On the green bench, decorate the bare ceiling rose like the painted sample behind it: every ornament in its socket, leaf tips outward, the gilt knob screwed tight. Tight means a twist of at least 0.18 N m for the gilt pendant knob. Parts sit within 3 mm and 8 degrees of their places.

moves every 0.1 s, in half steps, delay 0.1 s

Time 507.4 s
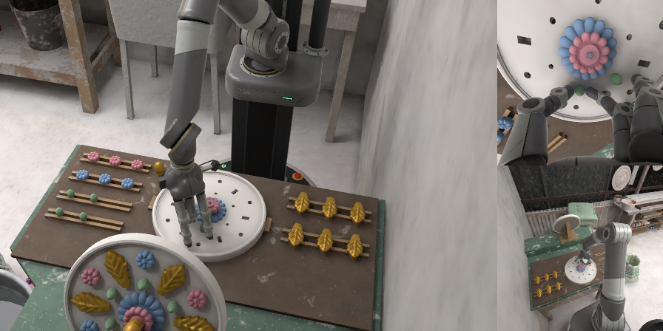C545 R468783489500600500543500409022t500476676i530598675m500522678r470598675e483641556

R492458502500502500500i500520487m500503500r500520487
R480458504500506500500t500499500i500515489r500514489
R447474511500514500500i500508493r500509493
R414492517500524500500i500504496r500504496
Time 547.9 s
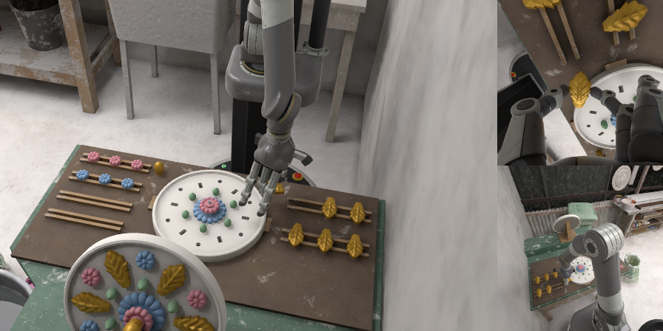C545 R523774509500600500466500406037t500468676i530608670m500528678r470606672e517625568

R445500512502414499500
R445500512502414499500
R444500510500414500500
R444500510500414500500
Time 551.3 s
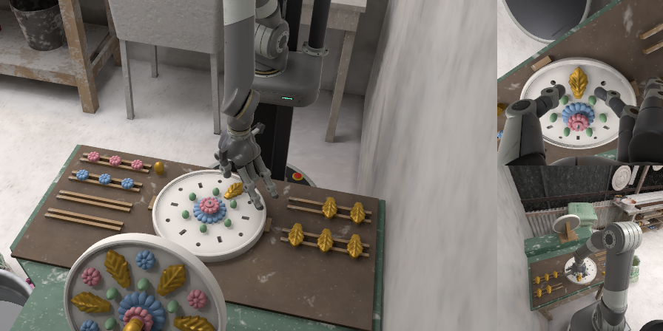C545 R506774513500600500561500421053t500461676i530622660m500537678r470616665e504625572

R571500484500578500500
R571500484500580500500i500502498r500505496
R569500485500580500500r500504496
R572500486499578498500i500503497
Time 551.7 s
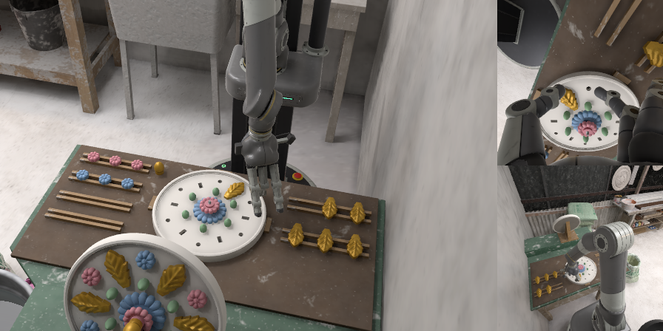C545 R522774509499600500503500400053t500461676i530622659m500537678r470622660e513626568

R572500486499578498500r500504496
R572498486500582500500
R574500485500584500500
R574500485499582498500
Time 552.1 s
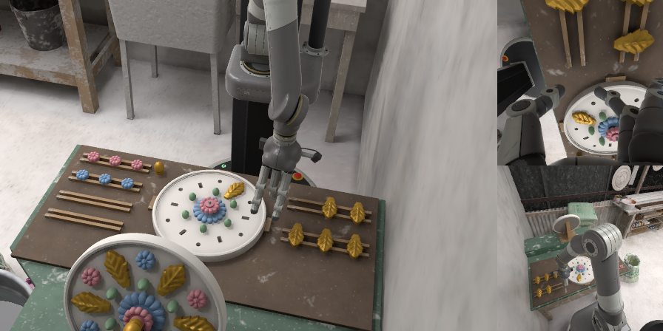C545 R538774506500600500443500418053t500461676i530622659m500537678r470621660e523627565

R574500485499582498500
R574500485500584500500
R576500486500584500500r500505496
R578500485498586501500
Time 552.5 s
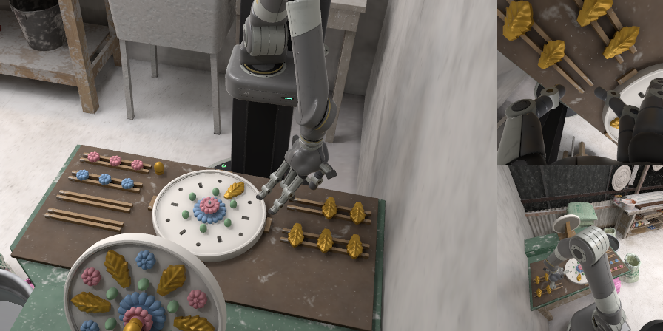C545 R553774503500600501408500462053t500461676i530622659m500537678r470621660e534629562

R572500486498580501500r500503497
R561502487499566498500
R540510490499546498500
R518518495499522498500
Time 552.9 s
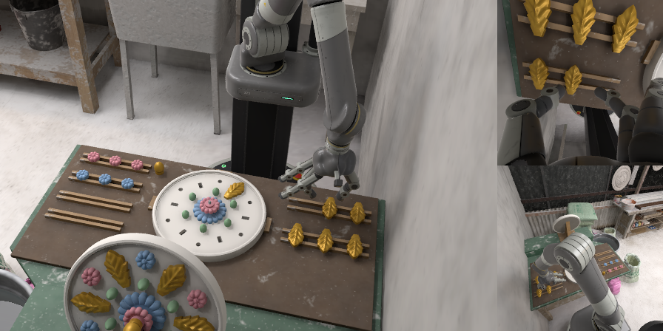C545 R568774500500600500401500517053t500461676i530622659m500537678r470625657e544632561

R506518499499508498500
hold
hold
hold
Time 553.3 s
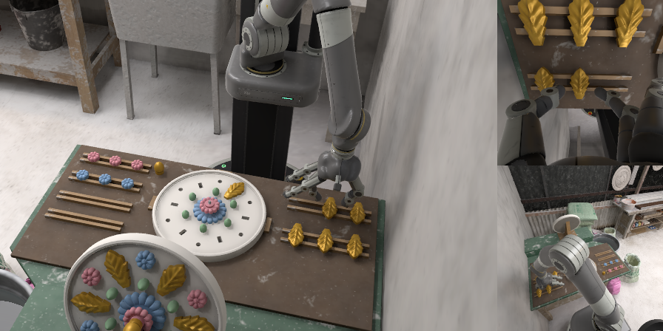C545 R569777500500600500403500524053t500461676i530622659m500537678r470625656e545633559

hold
R499512503500496500500
R500524504500494500500
R502530504
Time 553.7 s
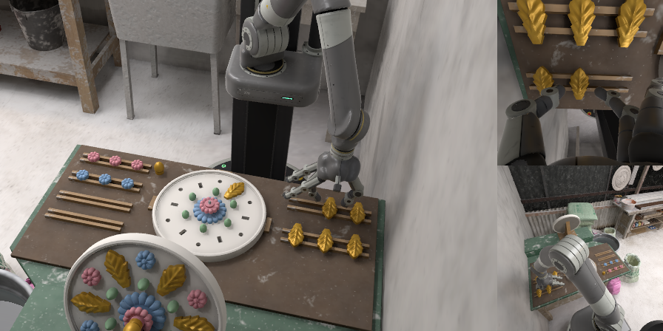C545 R569781500500600500402500521053t500461676i530622659m500537678r470625656e545634558

R501532502
R501526502
R500518500
R500508500e498504492
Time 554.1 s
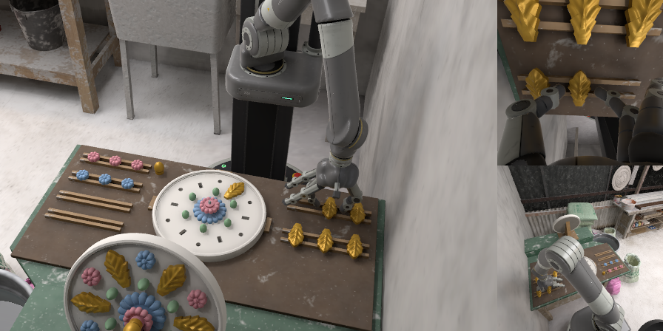C545 R570785500500600500402500521053t500461676i530622659m500537678r470625656e547637554

Re495500496
hold
hold
Rt500504500i500502498m500496500
Rt500512500m500488500
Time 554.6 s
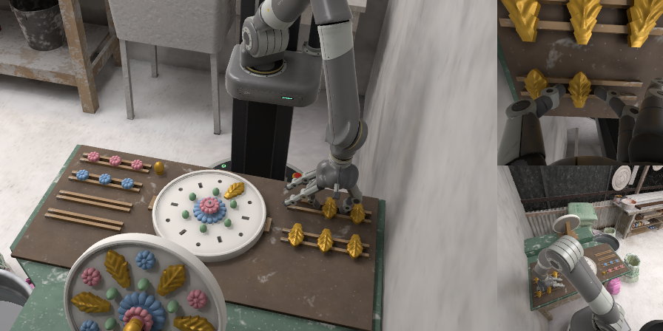C545 R570786500500600500402500521052t500461676i530622659m500536678r470625656e547637554

R497500499t500512500m500488500
Rt500512500i500503497m500488500
Rt500501499m500497499r500499501
Rt500504498i500501499m500492497r500495505
Rt500508497i500497503m500486495r500493506
